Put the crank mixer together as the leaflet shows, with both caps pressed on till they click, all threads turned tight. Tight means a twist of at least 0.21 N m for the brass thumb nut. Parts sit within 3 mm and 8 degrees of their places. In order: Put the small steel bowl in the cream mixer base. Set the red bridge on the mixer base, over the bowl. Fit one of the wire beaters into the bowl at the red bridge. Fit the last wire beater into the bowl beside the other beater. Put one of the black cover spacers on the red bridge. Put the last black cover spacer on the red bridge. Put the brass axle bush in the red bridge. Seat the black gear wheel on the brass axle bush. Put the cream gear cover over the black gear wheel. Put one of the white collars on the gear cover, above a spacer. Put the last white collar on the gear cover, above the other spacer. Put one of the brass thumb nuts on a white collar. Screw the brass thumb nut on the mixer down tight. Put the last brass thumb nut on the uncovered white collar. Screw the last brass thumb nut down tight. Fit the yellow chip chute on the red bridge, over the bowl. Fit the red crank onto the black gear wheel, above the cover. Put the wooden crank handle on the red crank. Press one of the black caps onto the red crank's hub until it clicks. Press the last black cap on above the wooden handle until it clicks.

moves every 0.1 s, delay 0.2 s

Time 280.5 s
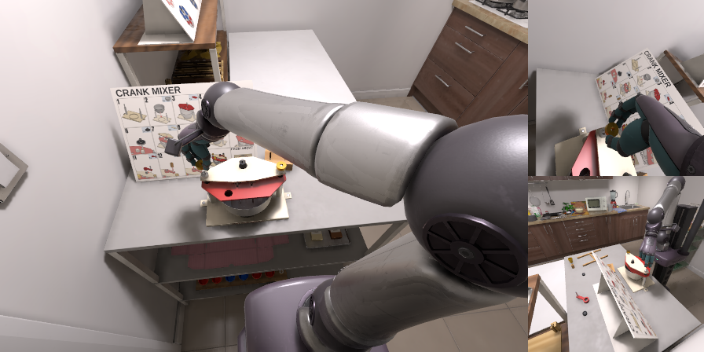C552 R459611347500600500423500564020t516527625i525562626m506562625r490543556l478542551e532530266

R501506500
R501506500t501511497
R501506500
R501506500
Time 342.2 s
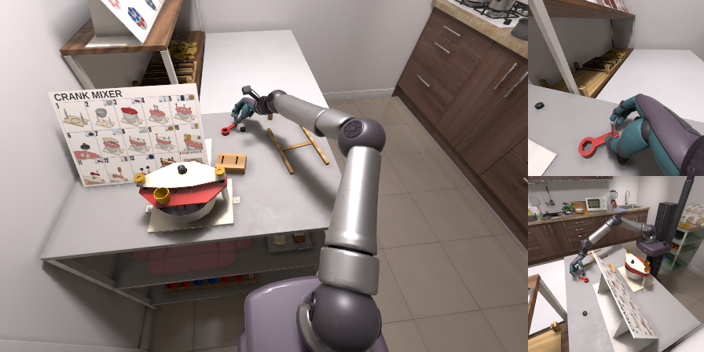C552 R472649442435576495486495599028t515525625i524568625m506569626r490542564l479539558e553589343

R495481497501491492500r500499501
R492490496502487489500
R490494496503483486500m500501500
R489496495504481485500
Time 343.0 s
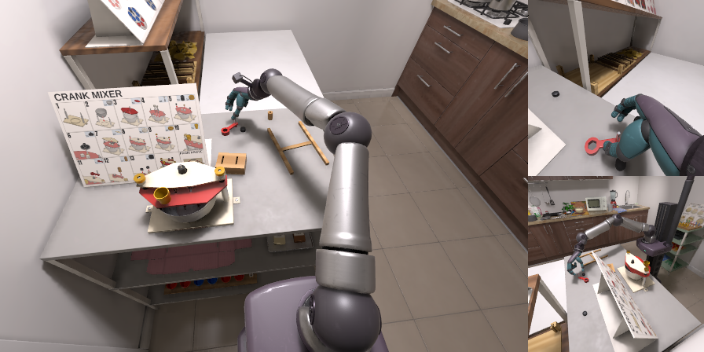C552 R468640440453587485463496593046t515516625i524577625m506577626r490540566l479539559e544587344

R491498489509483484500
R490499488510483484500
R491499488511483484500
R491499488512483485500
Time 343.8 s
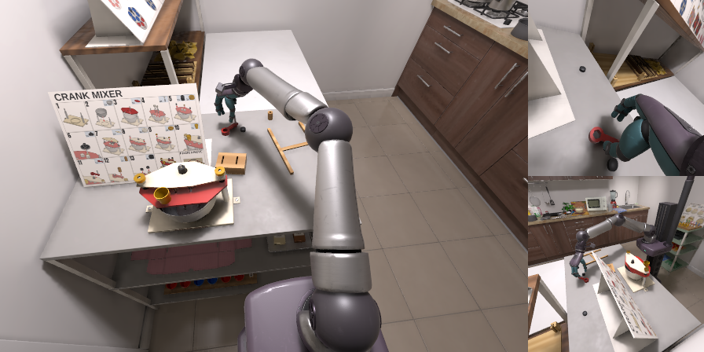C552 R463641434491599493431499572046t515516625i524577625m506577626r490540566l479539559e533583343

hold
hold
hold
R501499498500499500500
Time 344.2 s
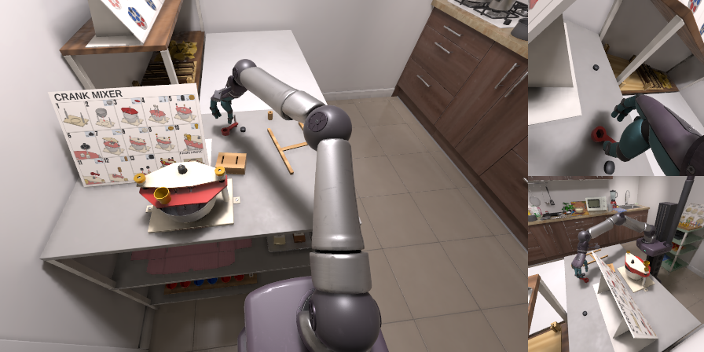C552 R461641432500600500421500561046t515516625i524577625m506577626r490540566l479539559e532582342

hold
hold
R501508499
R502517499
R502525499e505514506
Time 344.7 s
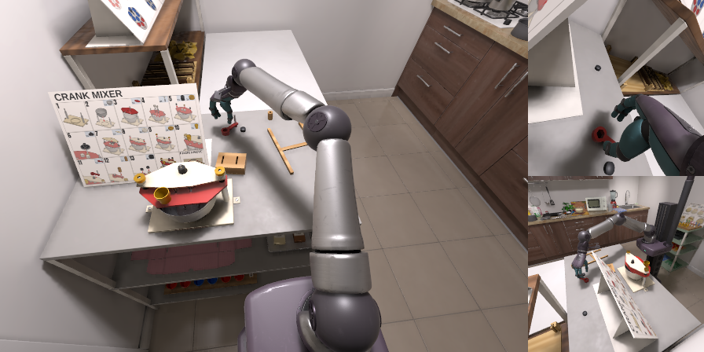C552 R461641431500600500420500560046t515516625i524577625m506577626r490540566l479539559e532582342

R502527499500500501500e506514506
R501526499
R501523499
R501520499
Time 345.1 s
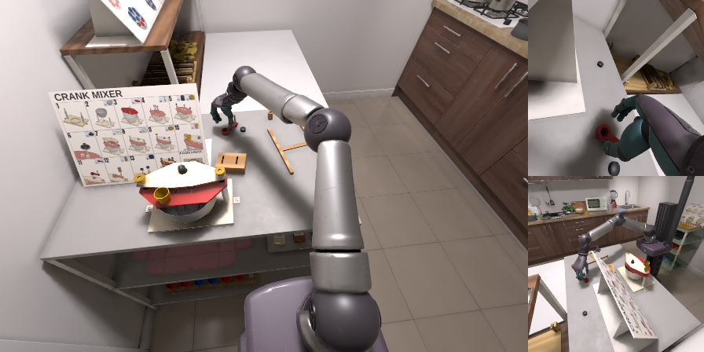C552 R461647431500600500420500560046t515516625i524577625m506577626r490540566l479539559e534584344

R501517499
R501512499
R501506499
hold
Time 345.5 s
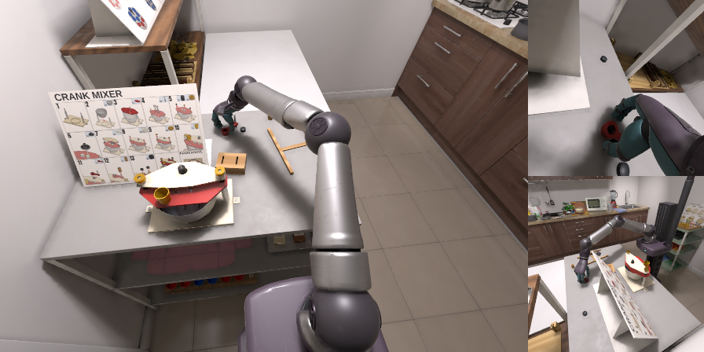C552 R461654431500600500420500560046t515516625i524577625m506577626r490540566l479539559e534587345

hold
hold
Rt500506500i500495500m500494500
hold
Rm500494500
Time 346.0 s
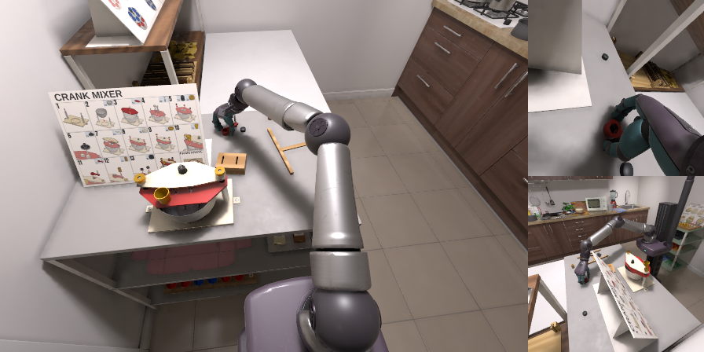C552 R461656431500600500420500560046t515516625i524577625m506577626r490540566l479539559e534588345

Rt500505500i500496501m500494500
Rt500505500i500496501m500494500
Ri500495500m500494500
Ri500493500m500497500
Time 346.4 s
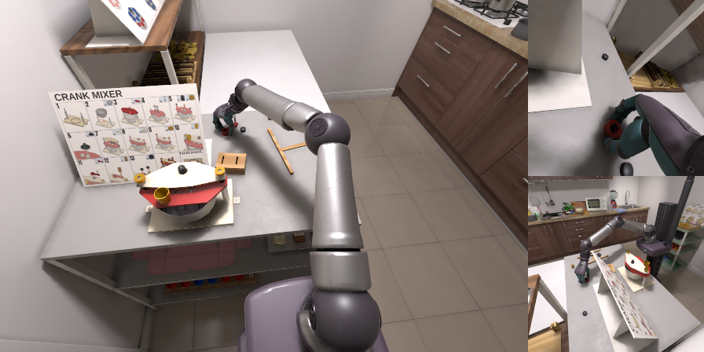C552 R461656431500600500420500560034t515522625i524572625m506570626r490540566l479539559e534588345

Rt500500499i500493499m500500499
Rt500507498i499497499m500496498
Rt501520495i499493498m499491497r500500498l500501498
Rt502523494i498493497m499490497r500500497l501500497
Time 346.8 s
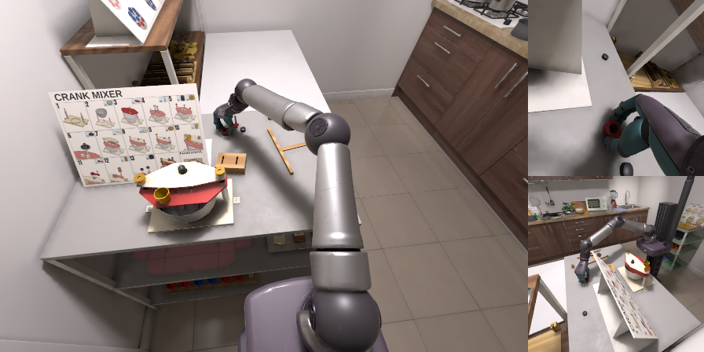C552 R461656431500600500420500560028t515524625i524566626m506566626r490540566l479539559e534588345

Rt502523494i499489497m500490497l501501497
Rt502523493i498488496m500489496r500500497l501501497
Ri498487496r500500497
Rt502523492l500500498
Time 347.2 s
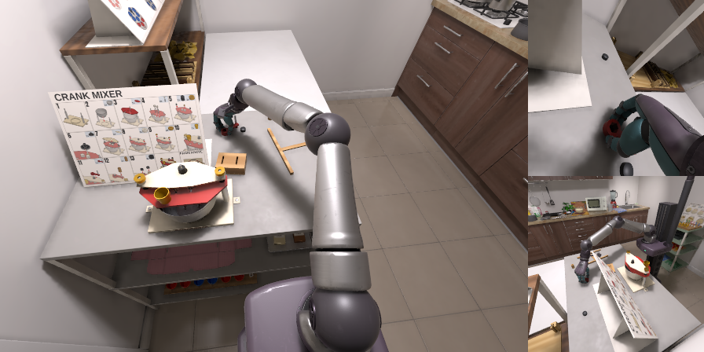C552 R461656431500600500420500560024t515527624i524567626m506565625r490540563l479539557e534588345

Rt502524492i498487496m500489495r500500497l500500498
Rl500500498
Rt502525492i498486496m500488495r500501497l500501498
Rt502526491l500501498
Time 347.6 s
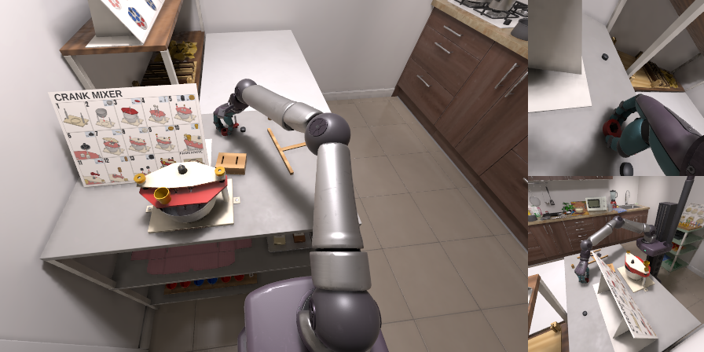C552 R461656431500600500420500560023t515527624i524567625m506564625r490540560l479540554e534588345

R501494497m499487495
R502486494500501500500t503527490i498485495r499501498l500501499
R505474485500504500500t503528490m499487494l500501499
R509463472500508500500m500487494r499501499
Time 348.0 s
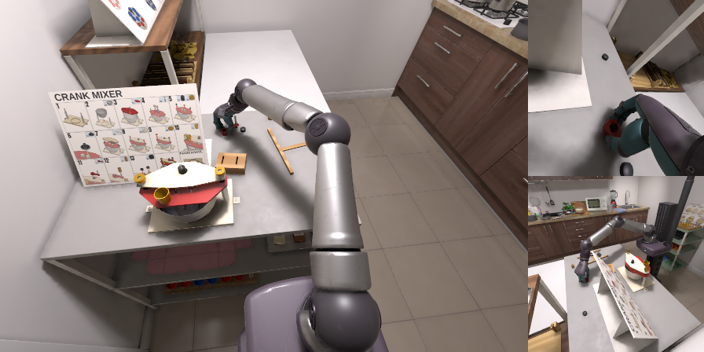C552 R461656431500600500420500560023t515527624i524567625m506564625r490541557l479541552e534588345

R512458458500511500500i498484495r500501499
R513456448500513500500
R513459441500513500500t503531488i497483495m500486494
R511461438500514500500e508435445
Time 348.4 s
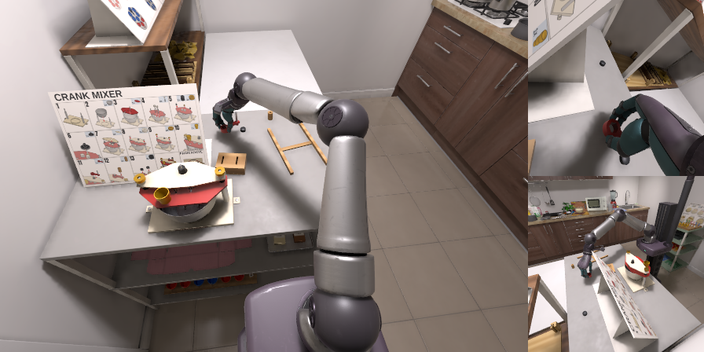C552 R463645423499600501425499566023t515527624i524566625m506564625r490542556l478542551e538576339

R509464436500514500500
R505464434500514500500i497483494m499485493
R499465435500514500500
R489466436500514499500
